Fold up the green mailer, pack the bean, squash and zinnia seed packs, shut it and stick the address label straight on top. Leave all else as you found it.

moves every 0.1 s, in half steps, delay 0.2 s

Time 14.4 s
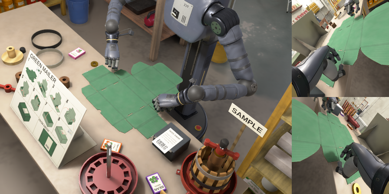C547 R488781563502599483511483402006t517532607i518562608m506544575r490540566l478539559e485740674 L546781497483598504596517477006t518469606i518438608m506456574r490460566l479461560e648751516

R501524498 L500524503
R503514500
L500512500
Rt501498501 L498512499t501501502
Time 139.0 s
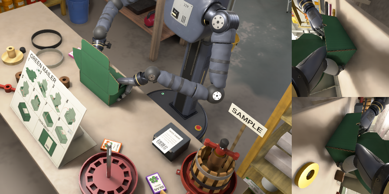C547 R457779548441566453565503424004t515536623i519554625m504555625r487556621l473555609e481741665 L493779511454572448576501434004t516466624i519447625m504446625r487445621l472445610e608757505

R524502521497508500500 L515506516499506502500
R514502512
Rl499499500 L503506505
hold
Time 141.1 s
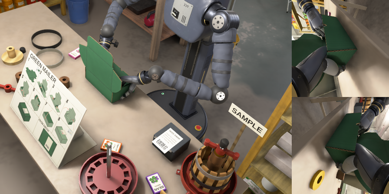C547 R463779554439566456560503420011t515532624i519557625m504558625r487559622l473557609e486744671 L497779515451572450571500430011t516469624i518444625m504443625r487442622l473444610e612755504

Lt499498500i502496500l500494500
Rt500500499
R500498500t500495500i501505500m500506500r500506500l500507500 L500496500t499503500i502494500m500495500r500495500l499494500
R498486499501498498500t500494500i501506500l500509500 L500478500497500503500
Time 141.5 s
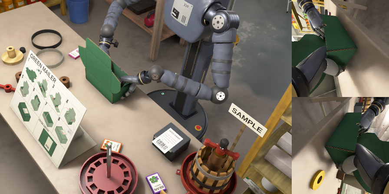C547 R463779554439566456560503420013t515531624i519559625m504560625r487560622l473560610e487744671 L497779515451572450571500430014t516469624i520440625m504439625r487439622l473437610e612755504

R495474496502498494500t500494501i502505500l500507500 L500456497499502502500t500505500i501494500m500494500r500495500l500495500
R494468498501498493500t500499501 L501438496507502492500t500504500i500495500m500495500r500495500l500496500
R496468499502496491500t500499501i501504501m500504500r500504500l500504500 L507428495515502486500t500505500i500495500m500495500r500495500l500495500
R496464499503498490500 L519428490518498482500t500512500i500488500m500488500r501489500l500488500
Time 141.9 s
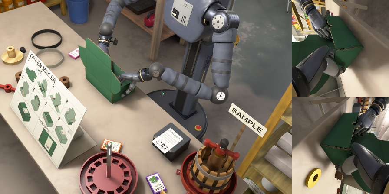C547 R462775554441568456561502421025t515525624i520565625m504566625r487566622l473568610e485742671 L497773514451572450571500429024t515473624i521434625m504434625r487433622l473431610e612754502

R496460502508500488500i500503500 L534434479518492482500t500519501i500481501m500481501r500481500l500481499
R499458504510500485500 L555452463515482489500t500524500i500477500m500481501r501482501l500481498
R499456504512498484500 L574470448508474497500t500517500i500484500m500484500r500484500
R499456507513500485500 L579480436504470498500r500491500l500495498e579480488
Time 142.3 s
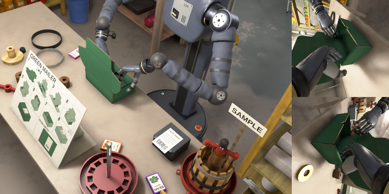C547 R461767554447574458562500422029t515525625i521568625m504569625r487569622l473571610e480738670 L502758511462582458574500432055t515488625i521417626m504418625r487418622l472414610e607747494

R497458513513500485500t500496500i500505500m500504500r500504500l500504500 L574482429503470500500l500497499
R492466525512500486500t500487500i500513500m500512500r501511500l500510500 L565486421504468498500
R484472537513500488500t500479500i500521500m500519500r501515501l500520499 L557486415504468498500
R482480543516498487500t500480500i500519500m500516500r500519500l500518498 L548486410504470498500
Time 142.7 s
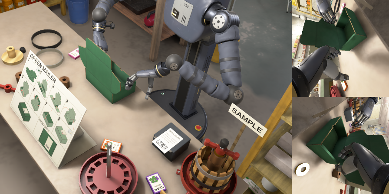C547 R461759556457583465563500422033t515523625i521571625m504571625r487572622l473574610e475732667 L519754497472585455587502450080t515501624i521406625m504406625r488406622l473407608e623742491

R478490544516498487500m500512500 L542490405503470500500
R474498543515498489500l500504499 L536492402503470500500
R472504542516496487500 L531496400506470500500e520482496
R470510541515496486500 L525498397506472500500e508490497
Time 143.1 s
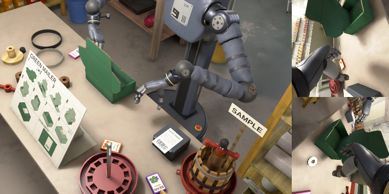C547 R457755566465590475563503423074t515502625i521592625m504591626r487592622l473593608e473726670 L530752477483586452596503471080t515501624i521406625m504406625r487406622l472404607e635734488

R469514539513496488500 L520502396506472500500
R466518537513494488500 L518504397504472498500
R464522535513494488500 L513506395504472498500
R463524534513494488500 L510512396506472500500
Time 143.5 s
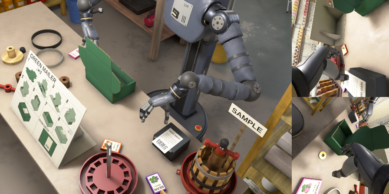C547 R451758575474595483567505426077t514501625i521592625m504592626r487593622l473593608e472723672 L536752454494589454600503493080t515501624i521406625m504406625r487406622l472404607e638731487

R461526533512492486500 L508516396506472500500
R460526531512492486500 L504522398506472500500
R460524531512492486500 L502528399507470498500
R458522530510490488500 L501534401508470499500
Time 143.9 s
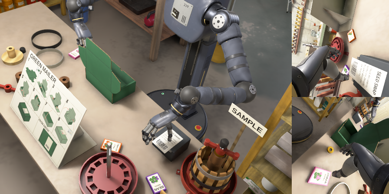C547 R443763583485598491571504430077t515501625i521592625m504592626r487593622l473593608e470723669 L538754431504591458599503514080t515501624i521406625m504406625r487406622l472404607e632731485

R457520529509490487500 L500538402507472501500
R456516530509490487500 L500544402506472500500
R461512527508490488500 L498544414506472500500
R479506516505494494500 L498528451
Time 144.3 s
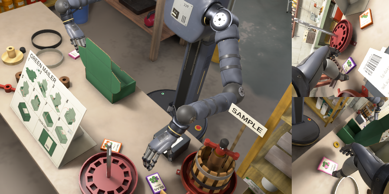C547 R435768590496600497576501435077t515501625i521592625m504592626r487593622l473593608e468723663 L539762410512593466594501535080t515501624i521406625m504406625r487406622l472404607e618731482

hold
L502498501497500500500
hold
hold
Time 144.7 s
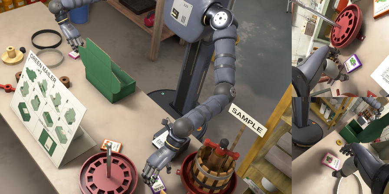C547 R431769593500600500579500438077t515501625i521592625m504592626r487593622l473593608e466722657 L539767401516594470590499544080t515501624i521406625m504406625r487406622l472404607e608730481

hold
hold
R500500503
hold
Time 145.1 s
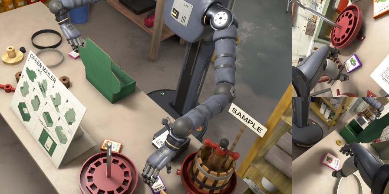C547 R431769593500600500579500438077t515501625i521592625m504592626r487593622l473593608e466722657 L539767401516594469590500544080t515501624i521406625m504406625r487406622l472404607e609730481

hold
R502504501t500499500i500501500m500502500r500502500l499503499 L500502500t500501500i500499500m500499500r500499500l500499500
R509522502 L501520498i500498500m500498500r500498500l500499499
R515538505501498498500 L503538500500502500500t500501500
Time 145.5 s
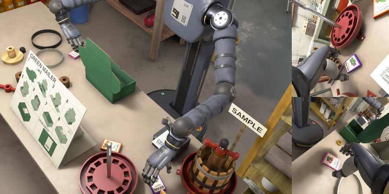C547 R431769593500600500579500438077t515501625i521592625m504592626r487593622l473593608e466722658 L539767401516594469590500544080t515501624i521406625m504406625r487405622l472404607e609730481

R512542505 L504546501
R506536502 L504546501500502500500
R503532500 L503546500
R500528500 L504544501500502500500
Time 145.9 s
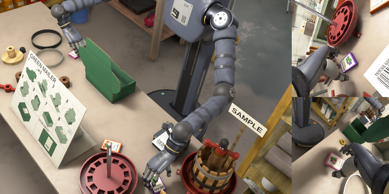C547 R433777594501600501579500439079t514500625i521593625m504594626r487594622l472596607e468724658 L539775401515594469590500544083t515502624i521404625m504404625r487404622l473407608e608732482

R500518500 L503526500
hold
hold
Rt501503500i500496500m500496500r500497500l500496501 Lt500496500i500504500m500505500r500503499l499505502
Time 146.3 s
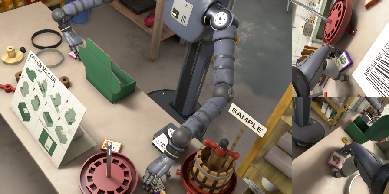C547 R433782594501600500579500439079t514500625i521593625m504594626r487594622l472596607e469726657 L540781401514594469591500542083t515502624i521404625m504404625r487404622l473407608e608734483

Rt501511500i500488500m500489500r500489500l500489502 L501506498501500498500t500488500i500512500m500512500r500510499l499513502
Ri500488500m500488500r500489500l500491502 Li500512500m500512500r500511500l499513501
Rt500510500i500488500m500488500r500489500l500487501 Lt500489500i501514500m500512500r500513500l500510499
Rt500510500m500489500r500488500l500494500 Lt500490500i501513500m500512500r500512500l500502499
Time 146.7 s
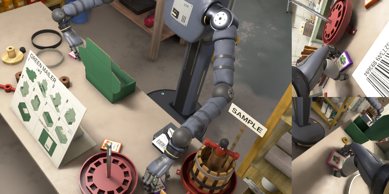C547 R433782594501600501579500439065t515506625i521585625m504587626r487588622l472588609e469726657 L540781401514594469591501542070t515495625i520407625m504412625r487410621l473416610e608734483

Rt500510500i500495500m500494500r500495500l500495500 Lt500490500i501513500m500507500r500511500l500503500
Rt500498500i500499500m500499500r500494500l500495500 Lt500492500i501513501m500505500r500505500
Rt499502499i500498500m500499499r500499499 Lt500499500i501500501m500501500r500501500l500499500
Rt500507499i500495499m500498499 Lt500495499i501500500m501503499l500498500
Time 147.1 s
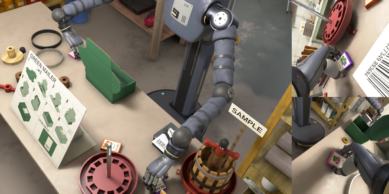C547 R433782594501600501579500439050t516513625i521578625m504577626r487577622l472579609e469726657 L540781401514594468591501542051t515486625i520418625m504421626r487425622l473423609e608734483

Rt500512499i500494499m500497499r500498499 Lt500491498i500501499m501505498r500499500
Rt500511499 L502508501m500504499
Rt500512499i500493499m500495499l500497500 Lt500490499i500506500m500508499r500503500l500503500
Li501507500m500509499
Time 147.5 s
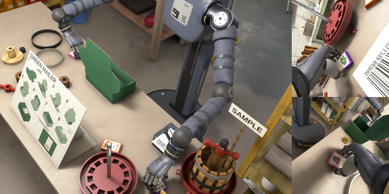C547 R433782594500600501579500439049t516513624i521576625m504577625r487576621l472575609e469726657 L540781401514594469591501542049t516484624i520418625m504421625r487424622l473421609e608734483

Lt499491499l500503500
Lt499490499m500509498l500502500
hold
hold
hold
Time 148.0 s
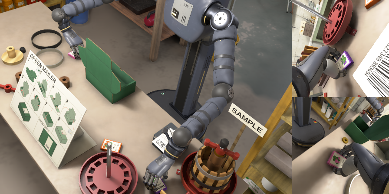C547 R433782594501600501579500439048t516513624i521576625m503576625r487576621l473572609e469726657 L540781401514594468591501542048t516484624i520419625m504421626r487427622l473425609e608734483

R501498498
hold
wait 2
R500490500 L506476502
R500480500 L508444507
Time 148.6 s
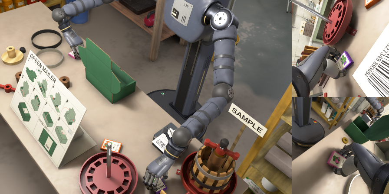C547 R433781594501600501579500439048t516513625i521576625m503576625r487576621l473572609e469726657 L540781401514594468591501542048t516484624i520419625m503422626r487427622l473425609e608734483

R500472500 L504422514500504500500
R502474501 L498422530499508502500t498489499i500503500
R500476500 L491430553499516504500
R501476498 L485440576498526506500
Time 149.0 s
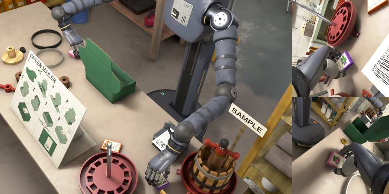C547 R433778594500600501579500439048t516513624i521576625m503576625r487576621l473572609e468725658 L541772402514594469591500541048t515484624i521421625m503422626r487427622l473425609e611732482

R504474495 L480452591496530507500
R507476495 L480458597496530507500
R508478494500504500500 L482468601498528506500
R509480492500506500500e498490511 L482474603499528504500
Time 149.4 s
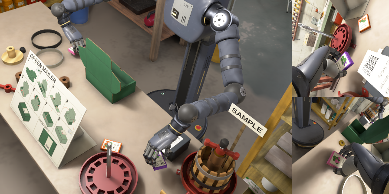C547 R434773593501600501579500439048t516513625i521576625m503576625r487576621l473572609e468724659 L537758417505593464597505526048t514484625i521421625m503422626r487427622l473425609e621732483

R511482491500506500500 L482480603499528504500t500488498m501508498
R515484489500506500500 L482482603499526504500
R517486486498506499500 L481488605500524503500
R516486487498506499500 L481492605500524503500
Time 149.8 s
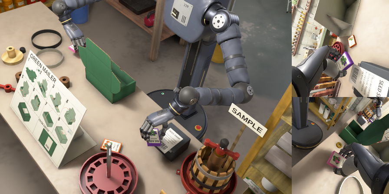C547 R435768592500600501577500436048t516513625i521576625m503576625r487576621l473572609e467722661 L533752439494592462600508505048t514484625i521421625m504422626r487427622l473425609e630732485

R513486488500506500500 L480496604500526503500
R515486486500506500500 L480500604500526500500
R515486486500506500500 L477502604500524500500
R516488487500506500500 L474502601500522500500e475526510
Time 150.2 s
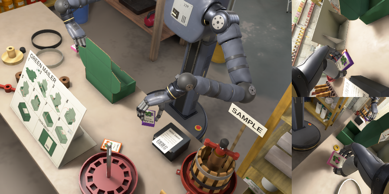C547 R439765589501600500574500433048t516513625i521576625m503576625r487576621l473572609e468722662 L529750462485592464598511486048t514484624i521421625m504422625r487427622l473425609e633734487

R516488487500506500500 L471504602500522500500t501489499r500501500
R516488487500506500500 L468506602500524497500
R515486486500506500500 L465510599500524497500
R515486486500506500500 L461510598500524497500
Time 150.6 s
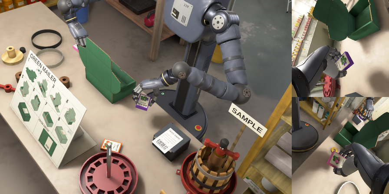C547 R442762586501600500571500430048t516513625i521576625m503576625r487576621l473572609e468722663 L523751485479592466595510469048t515484624i521421625m504422625r487427622l473425609e628739489

R515486486 L456510597500524497500
R516486487500504500500 L452508593500522497500
R516486487500506500500 L446510591501522496500
R516488487498508499500 L440510585500524494500e408520527
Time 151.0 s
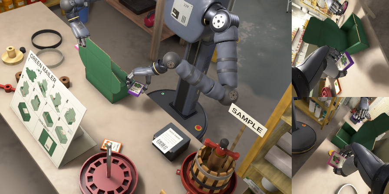C547 R446760583501600501568500427048t516513625i521576625m503576625r487576621l473572609e468722663 L514753506475592469588508453048t515484625i521421625m504422625r487427622l473425609e615744491

R515488486498506499500 L432508579500524494500
R513488488500504500500 L425508575500522494500
R509492492 L421514567501522493500
R505496497500502500500 L426524558501522493500
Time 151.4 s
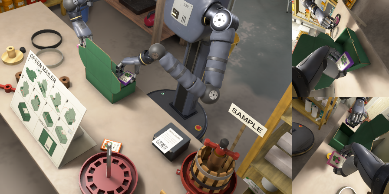C547 R449757580501600500565500424048t516513625i521576625m503576625r487576621l473572609e468722663 L501755525474593473579504438048t515484625i521421625m504422625r487427622l473425609e596748497

L448548539501514496500
L472570521
L492584506
L500582500
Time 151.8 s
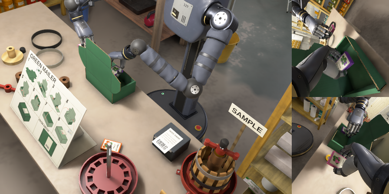C547 R450756579501600500563500423048t516513625i521576625m503576625r487576621l473572609e468722663 L486761537476594477569500428048t515484625i521421625m504422625r487427622l473425609e579748503

R500500500 L501566498499500502500
L500544500
Rt499512498m501496499r501499500 L500520500
L503506500
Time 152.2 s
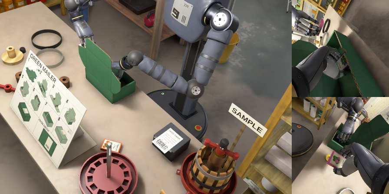C547 R450756579501600500563500423048t516513625i521576625m503576625r487576621l473572609e468722663 L485778538476594477569500427048t515484625i521421625m504422625r487427622l473425609e583753507

hold
hold
L500500500500500500500
hold
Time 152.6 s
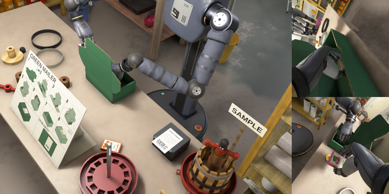C547 R450756579501600500563500423048t515513624i521576625m504576625r488576621l473572609e468722663 L485780538475594477569500427048t515484625i521421625m504422625r487427622l473425609e584753507

hold
hold
L500500500500500500500
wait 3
Lm500507499
Rt501512499 Lt500495500i500502500m500503500
Lt500501500i500499500m500499500
Lt500502500i500498500m500499500r500498500l500498500
Lt500502500i500497500m500497500r500496500l500496500
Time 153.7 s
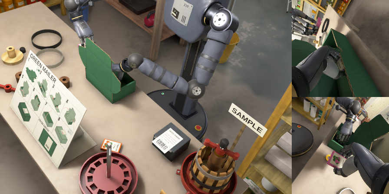C547 R450756579501600500563500423048t515513624i521576625m504576625r488576621l473572609e468722663 L485780539475594477569501427048t515485625i521421625m504422626r487427622l473425609e584753507

Lt500503500i500496500m500496500r500495500l500495500
Lt500506500i500493500m500494500r500489500l500489500
Lt500505500i500493500r500490500l500491500
Li500494500
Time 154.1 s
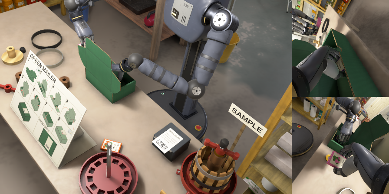C547 R450756579501600500563500423048t516513624i521576625m504576625r488576621l473572609e468722663 L485780538475594477569501427054t515488625i521418625m504419626r487424622l473422609e584753507

Li500498500l500498500
Lt500502500i500499500m500498500r500497500l500498500
L500472500i500502500l500499500
L501428498500500497500t500502500i500501500m500497500r500497500l500498499
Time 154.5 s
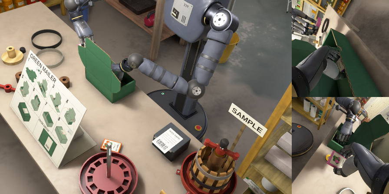C547 R450756579501600500563500423048t516513624i521576625m504576625r488576621l473572609e468722663 L485780538475594477569501427065t515492625i521411625m504414626r487414622l473413609e584753507

L511404491500500500500t500510500i500492500m500490500r500490500l500491497
L527406478503498503500t500517498i500483499m500482499r500484500l499485493
R513498485 L550424464506496505500t500516498r500487500l499487494
R534498461 L571446448508496509500r500492500l500494497
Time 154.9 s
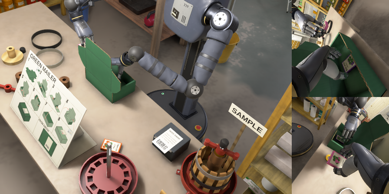C547 R450756579501600500563500423048t516513624i521576625m504576625r488576621l473572609e468722663 L486768538475594477569500427071t515496625i521410626m504410626r487409622l473409608e581750504

R548498444 L582464436509494511500m500497500r500496500
R552498439 L581470430511494512500i500499500l500499500
R551500441 L575474425509492511500e610486473
R549500442 L569478420511490509500
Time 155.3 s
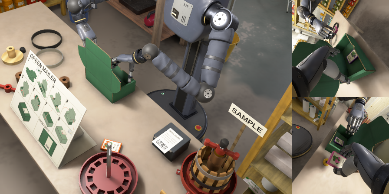C547 R456756572501600500563500423048t516513624i521576625m504576625r488576621l473572609e468724659 L499755527470593481571509430096t515512623i521395624m504395625r487395622l472397603e595747495

R550500442 L561484413509490508500
R548500441 L551490404510488506500
R548500441 L535498398510486503500
R549498442 L519506395507484501500
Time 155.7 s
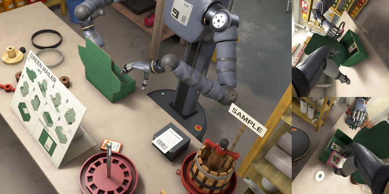C547 R467756559501600501563500423048t516513624i521576625m504576625r488576621l473572609e467727649 L514750510464592486574519436096t515512623i521394624m504394625r487394622l472397603e619742490

R548502444 L500516395505482497500
R548506444 L485522398505482494500
R540518450 L470526403505482491500
R530536462 L460530405502482489500
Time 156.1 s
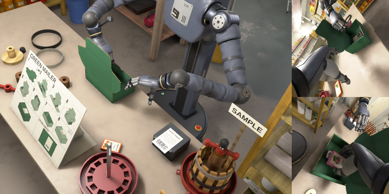C547 R478756546501600501563500423048t516513624i521576625m504576625r488576621l473572609e468729638 L519751488464593488581524446096t515512623i521394624m504394625r487394622l472397603e628737488

R518554479 L451532410500484487500
R508560494499500502500 L447532415500484484500
R502558501 L441532418499482483500
R499552502 L437534420499482483500
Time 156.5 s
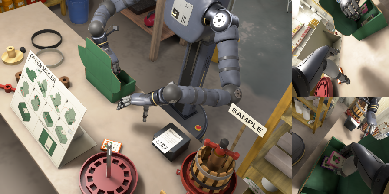C547 R485763538501600501563500423048t516513624i521576625m504576625r488576621l473572609e471733631 L511758467473595487589519458096t515512623i521394624m504394625r487394622l472397603e616737485

R500542500 L436534421500484482500
R500532500 L435534423498484480500
R500522500 L449524443497488485500
L475510476497494492500
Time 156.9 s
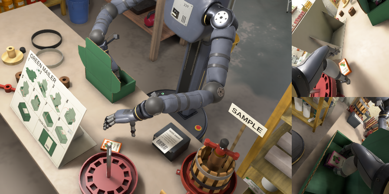C547 R485774538500600500563500423048t516513624i521576625m504576625r488576621l473572609e474737632 L499765449488598485595507469096t515512623i521394624m504394625r487394622l472397603e594732484

hold
hold
R502500501 L501500498
hold
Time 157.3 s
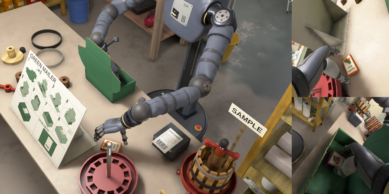C547 R485777538500600500563500423048t516513624i521576625m504576625r488576621l473572609e475738632 L492768441496599484597499475096t515512623i521394624m504394625r487394622l472397603e581726484

hold
hold
hold
L502498501
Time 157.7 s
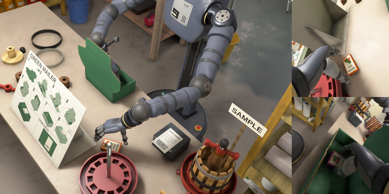C547 R485777538500600500563500423048t516513624i521576625m504576625r488576621l473572609e475738632 L492768441496599483597499475096t515512623i521394624m504394625r487394622l472397603e581726484

Rt502512499r499499500
L502498501
hold
hold
Rt500509500i500495500m500497500 L499518502m500499500r500499500
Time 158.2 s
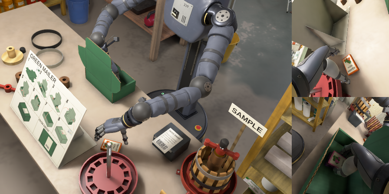C547 R485777538500600500563500423048t517513624i521576625m504576625r487576621l473572609e475738632 L493768441496599483597500475096t515512623i521394624m504394625r487394622l472397603e582726484

Rt500503500i500498500m500499500 L499536502
Rt500499500i500501500m500501500r500501500l500501500 L497544503500498500500
Rt500498500i500502500m500502500r500503500l500503500 L499540502
Rt500497500i500503500m500504500r500504500l500504500 L500542503499498502500
